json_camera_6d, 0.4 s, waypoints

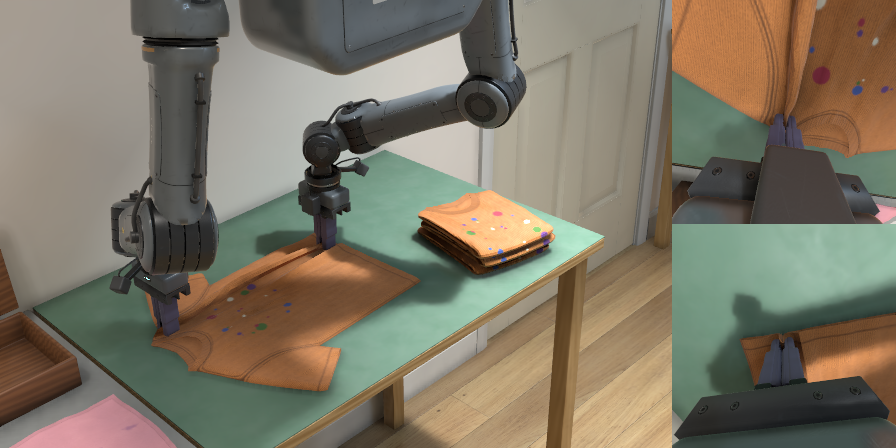R -20 33 1917, 3 87 49, 71 32 -63, 5. L -289 174 1690, 5 87 49, 71 32 -63, 5. Base. Camera 973, -5 -87 -49
{"right": {"position": [-0.020, 0.033, 1.917], "rotation": [0.702, -0.367, 0.610, 0.711, 0.319, -0.626], "gripper": 0.005}, "left": {"position": [-0.289, 0.174, 1.690], "rotation": [0.704, -0.378, 0.601, 0.708, 0.316, -0.631], "gripper": 0.005}, "base": [0.000, 0.000, 0.000]}

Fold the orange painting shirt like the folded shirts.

{"right": {"position": [-0.013, 0.024, 1.908], "rotation": [0.707, -0.376, 0.599, 0.705, 0.310, -0.638], "gripper": 0.007}, "left": {"position": [-0.285, 0.166, 1.676], "rotation": [0.711, -0.366, 0.600, 0.701, 0.313, -0.640], "gripper": 0.007}, "base": [0.000, 0.000, 0.000]}
